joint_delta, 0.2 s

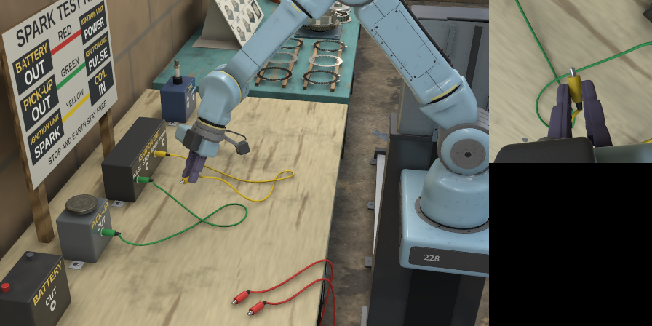R joints 95 34 18 105 12 26 -63, 193 -550 947, 34 -30 -89, -66 -75 0, 12. Torso joints 504. Base. Camera 1264 -220 1619, -85 -17 -50, -20 98 -1

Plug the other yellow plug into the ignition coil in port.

R547488487505508511498488 B500500500
